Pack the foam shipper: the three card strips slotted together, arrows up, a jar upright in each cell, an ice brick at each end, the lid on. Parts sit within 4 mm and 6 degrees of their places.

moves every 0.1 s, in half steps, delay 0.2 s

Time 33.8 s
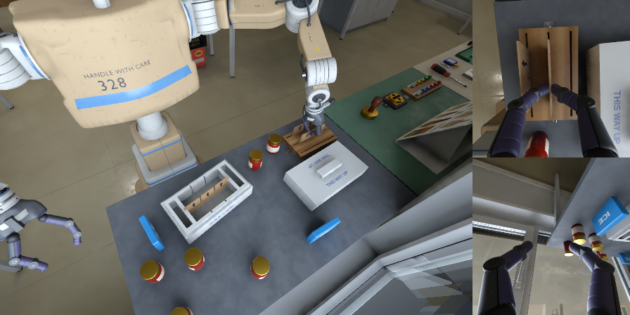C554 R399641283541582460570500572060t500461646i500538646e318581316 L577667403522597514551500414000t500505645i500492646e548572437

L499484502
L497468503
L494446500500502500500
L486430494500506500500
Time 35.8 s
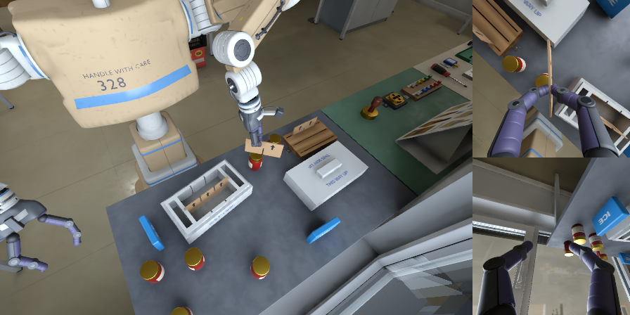C554 R399641283541582460570500572060t500461646i500538646e318581316 L516639363526596494474501404000t500505645i500492646e522546405

L412496445498534501500
L412498445498534501500
L412500445498534501500
L413502447498532501500
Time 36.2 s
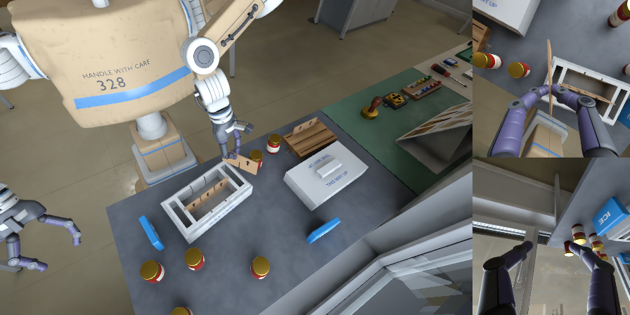C554 R399641283541582460570500572060t500461646i500538646e318581316 L497638349523597488450501413000t500505645i500492646e508546394

L415506446499532502500
L420512449499532502500
L443526465498522501500
L469534482498512501500
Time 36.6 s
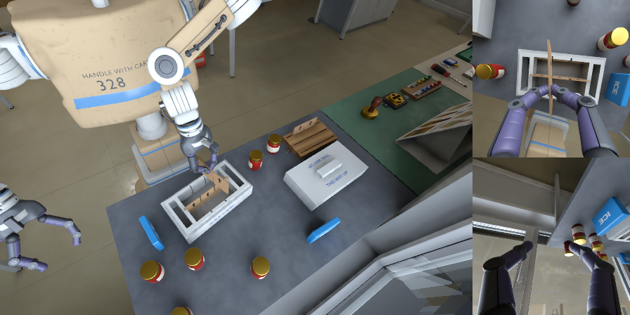C554 R399641283541582460570500572060t500461646i500538646e318581316 L478640337519597483431501428000t500505645i500492646e494549386

L491528497498506501500
L499516502
L501506504
hold
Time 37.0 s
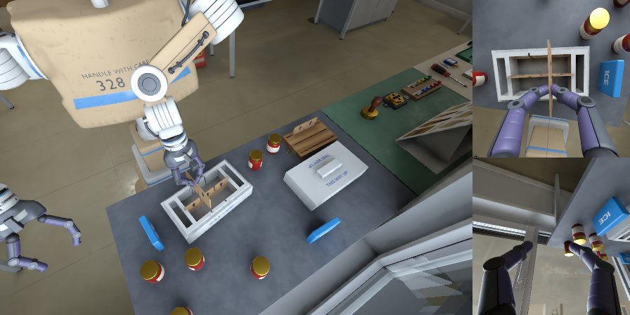C554 R399641283541582460570500572060t500461646i500538646e318581316 L472646333517597481425500434000t500505645i500492646e491553383

Lt500477486i500536475
hold
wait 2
L504498505
L506498505
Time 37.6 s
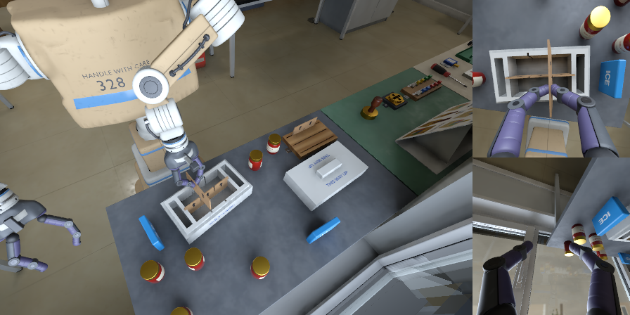C554 R399641283541582460570500572060t500461646i500538646e318581316 L472647333517597481425500434000t500505645i500492646e491554383

hold
hold
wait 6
L497500503501498496500
L494504502504498493500e476520489
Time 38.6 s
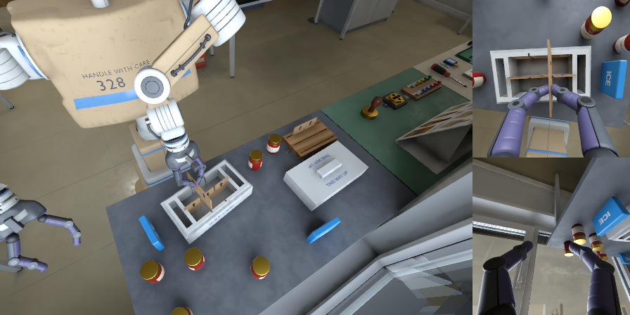C554 R399641283541582460570500572060t500461646i500538646e318581316 L472647333517597481425500434000t500505645i500492646e491554383

L494508502503498495500
L499512502
L503516503
L501516504
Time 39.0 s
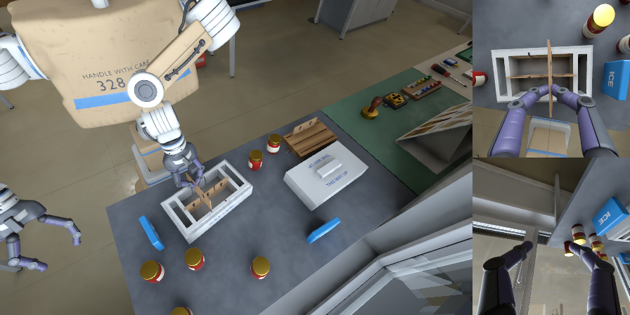C554 R399641282541582460570500572060t500461646i500538646e318581316 L471649333520596483426504433000t500505645i500492646e488557382

L501512504
L501510504
L501508504
L501506502
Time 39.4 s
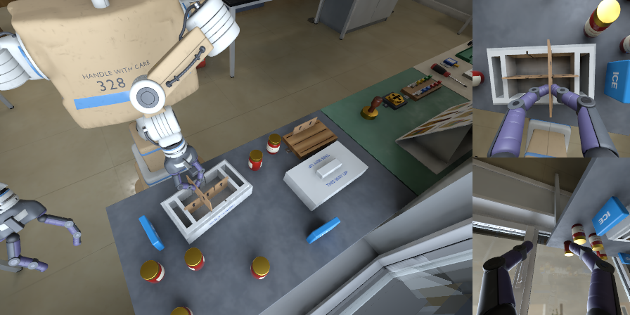C554 R399641283541582460570500572060t500461646i500538646e318581316 L472652333521596483426504433000t500505645i500492646e488559381

hold
hold
hold
hold
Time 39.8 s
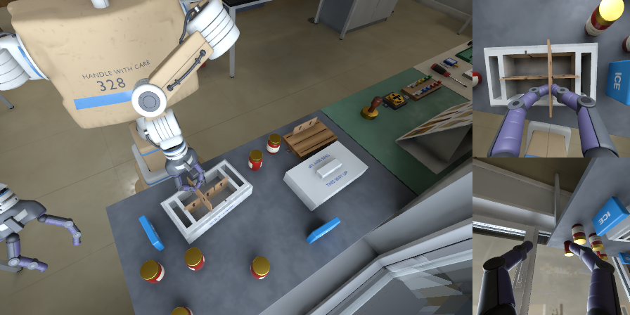C554 R399641283541582460570500572060t500461646i500538646e318581316 L472654333520596482426504433000t500505645i500492646e488560381

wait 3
L501504504
L501512504
L499524504
L501532504
L501536504
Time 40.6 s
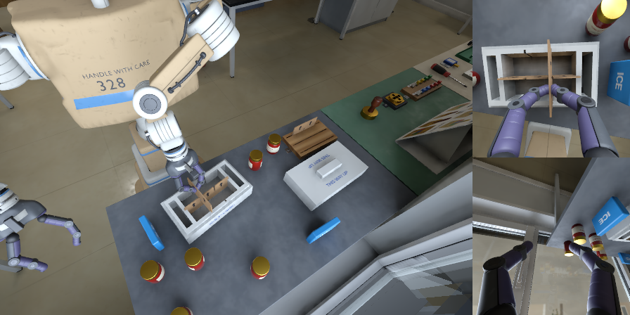C554 R399641283541582460570500572060t500461646i500538646e318581316 L472658333521596483426504433000t500505645i500492646e488562380

L499534504
L501524504e500528494
L501516504e503526495
Le503520497
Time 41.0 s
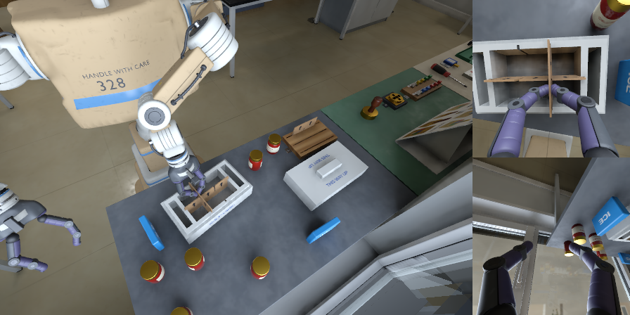C554 R399641283541582460570500572060t500461646i500538646e318581316 L472664333521596483426504433000t500505645i500492646e488567379

hold
hold
L501498502
Lt500483491i500529482
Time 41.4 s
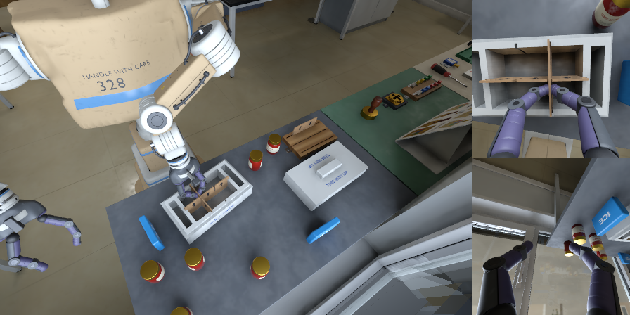C554 R399641283541582460570500572060t500461646i500538646e318581316 L472665333521596482426504433000t500505645i500492646e489570378

L501496504t500494497i500511495
Lt500501500i500499500
L501496504t500503500i500497500
Lt500504500i500495500
Lt500507500i500494500
L501494504t500506500i500496500
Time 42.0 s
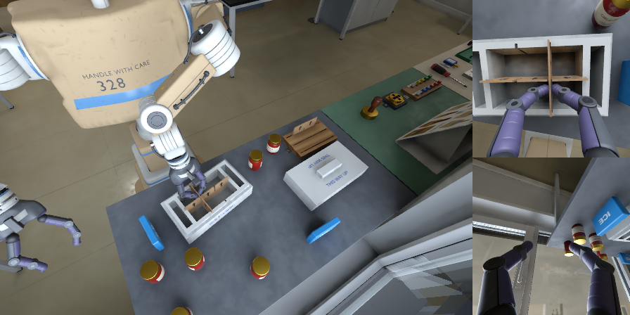C554 R399641283541582460570500572060t500461646i500538646e318581316 L472665333521596482426504433003t500509646i500489646e489569378

L501482504i500499500
L504468507500498500500
L521452521500492500500
L545444537499484498500t500503500i500497500
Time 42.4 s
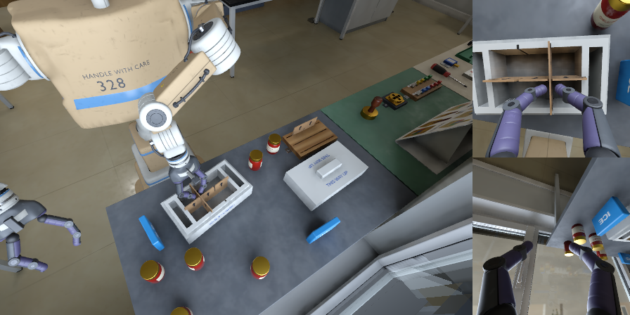C554 R399641283541582460570500572060t500461646i500538646e318581316 L472662333521596483426504433013t500515646i500486646e490567379

L564456554498474499500e556462525
L578472564498468501500e560458532
L586482570500466500500e561466536
L587486572499466498500
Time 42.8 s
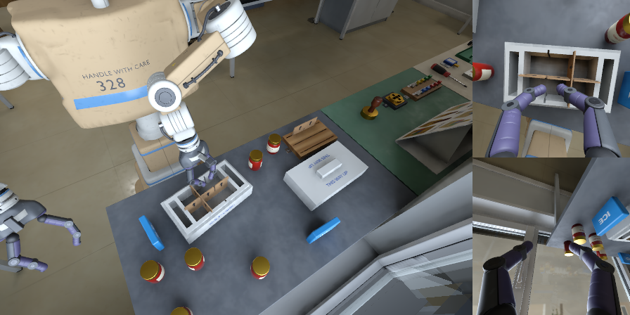C554 R399641283541582460569500572060t500461646i500538646e318581316 L487652345524596485441502419018t500517646i500483646e501558385

L584490571499466498500
L586492570501466498500
L588494569501466498500e554482546
L586494570499466498500e547476551
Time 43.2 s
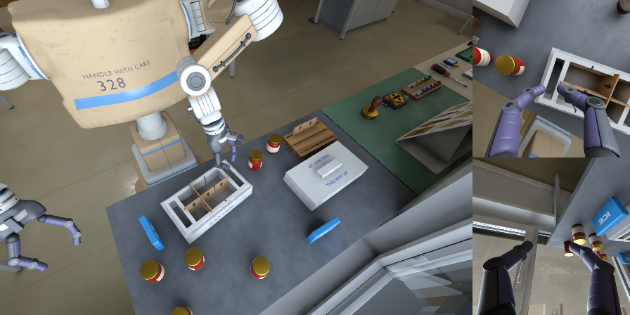C554 R399641283541582460570500572060t500461646i500538646e318581316 L505651360528596491463502407018t500517646i500483646e516554394

L584494571499466498500e550484554
L584496571499466498500e553496557
L586496570499466498500
L586496570499466498500
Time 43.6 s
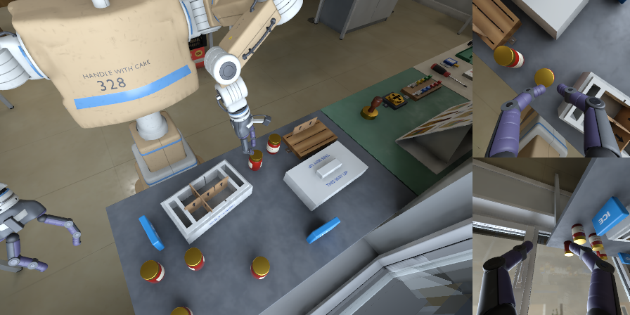C554 R399641283541582460570500572060t500461646i500538646e318581316 L521650373530595496484501401018t500517646i500483646e528551407

L585496568501466498500
L585498568501466498500
L583500567499466498500
L584500569499466496500
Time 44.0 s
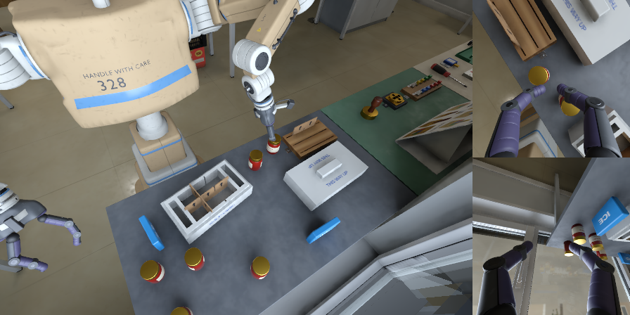C554 R399641283541582460570500572060t500461646i500538646e318581316 L542650389531595505513501401018t500517646i500483646e538553422

L584500571501468496500
L584502569501468496500
L582504565501468496500
L577510562501468498500
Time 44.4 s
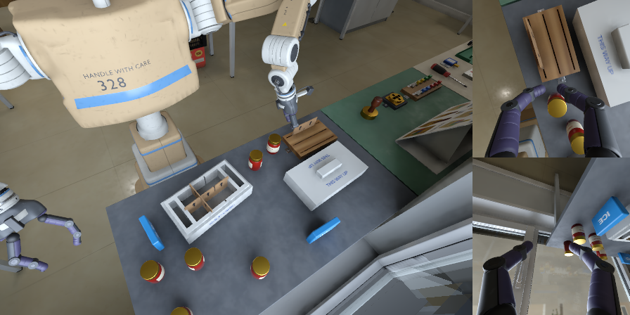C554 R399641283541582460570500572060t500461646i500538646e318581316 L558651402531594512534501406018t500517646i500483646e545557438

L558516547499476498500
L537520533499486496500
L517516516501494496500
L504512505
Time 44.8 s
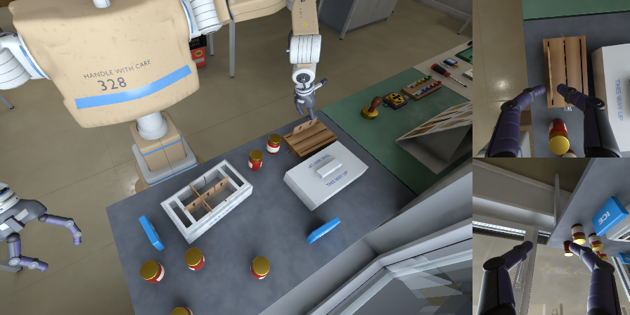C554 R399641283541582460570500572060t500461646i500538646e318581316 L571654413529594517550500413018t500517646i500483646e547562446

L498504501500500500500
hold
hold
L498498501
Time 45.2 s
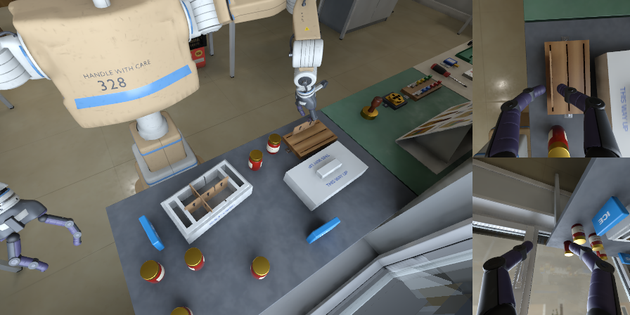C554 R399641283541582460570500572060t500461646i500538646e318581316 L572656413529594518551500414018t500517646i500483646e548563446

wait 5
L496496501
hold
hold
L498498501
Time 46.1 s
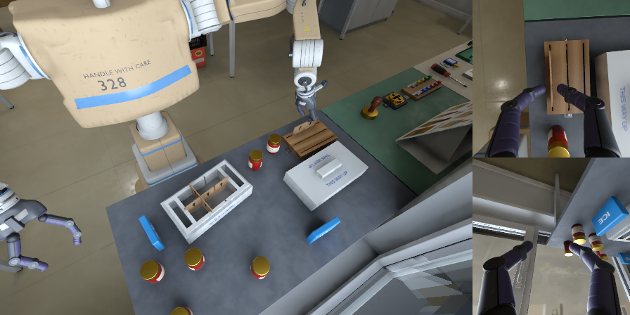C554 R399641283541582460570500572060t500461646i500538646e318581316 L571656413529594518551500414018t500517646i500483646e548563446

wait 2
L499506502
L499516502
L499528502e505526490
L501538502e507536489
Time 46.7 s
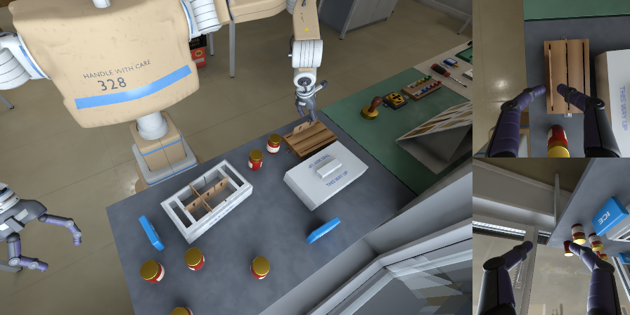C554 R399641283541582460570500572060t500461646i500538646e318581316 L571658413529594518551500414018t500517646i500483646e548564445

L499538502e506532492
L499528502t500496500i500504500e503526491
L499516502
L498510501t500496500i500504500
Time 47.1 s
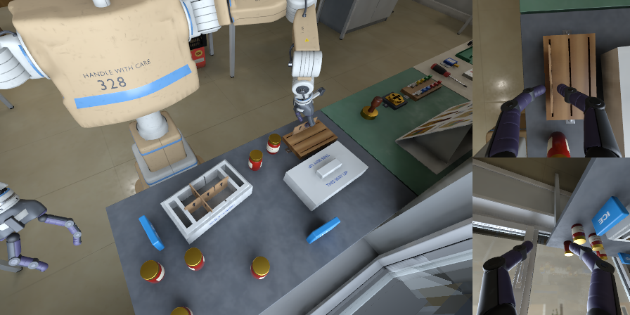C554 R399641283541582460570500572060t500461646i500538646e318581316 L571666413529594518551501414017t500517646i500483646e549570444

Lt500496500i500504500
Lt500496500i500504500
Lt500496500i500504500
Lt500496500i500504500
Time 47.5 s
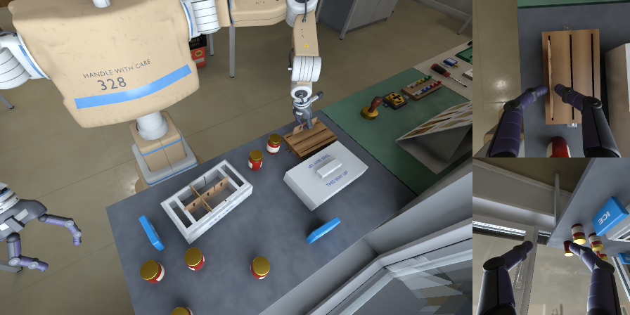C554 R399641283541582460570500572060t500461646i500538646e318581316 L571668413529594518551500414008t500512646i500488646e549571444

Lt500496500i500504500
Lt500496500i500505500
L499498502t500492496i500513494
Lt500483490i500526484
